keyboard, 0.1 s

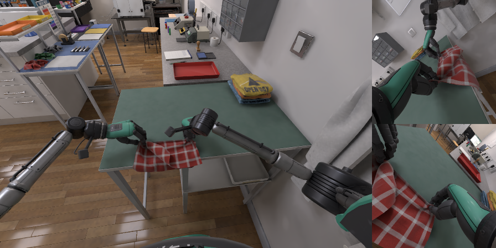R 11 500 391, 1 100 0, -31 1 95, 0, tips 17 43 123, 21 57 126, 4 55 125, -13 49 122, -27 51 110. L -181 495 364, 41 90 13, -87 43 -26, 0, tips 16 -48 121, 22 -57 126, 4 -55 125, -13 -51 122, -27 -52 109. Base. Head -8 45. Camera 1423, 0 72 69, 100 0 0

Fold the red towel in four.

-
